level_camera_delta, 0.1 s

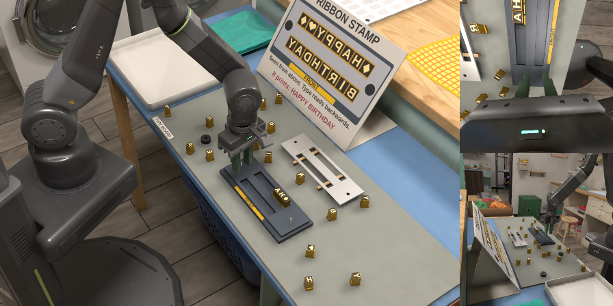R 20 998 919, 0 100 -1, -76 -1 -65, 26. Base. Camera 1072, -1 72 69, 100 1 0

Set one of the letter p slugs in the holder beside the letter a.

R451500538501490500500 B500500500
